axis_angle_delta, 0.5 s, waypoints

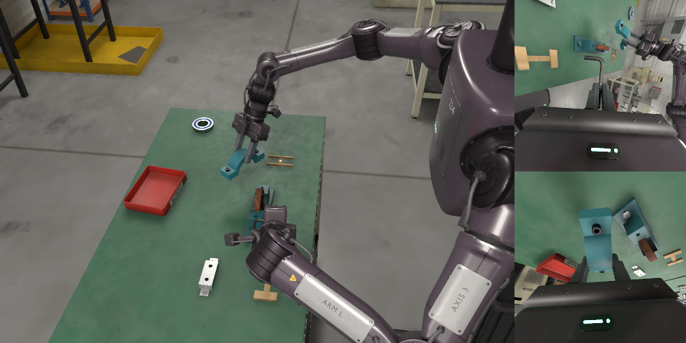R 613 -329 133, 26 35 -90, -79 61 1, 40. L 463 34 240, 9 -81 -58, 2 -58 81, 6. Base. Camera 352 802 1076, 14 -74 -66, -99 -15 -4

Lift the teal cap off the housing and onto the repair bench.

right position: 1.3 -2.3 -7.9; rotation: 0.03 -0.09 -1.00 7.6; gripper: 3.0
left position: 0.0 0.1 0.0; rotation: -0.68 -0.65 -0.34 0.3; gripper: 0.0
base: 0.0 0.0 0.0
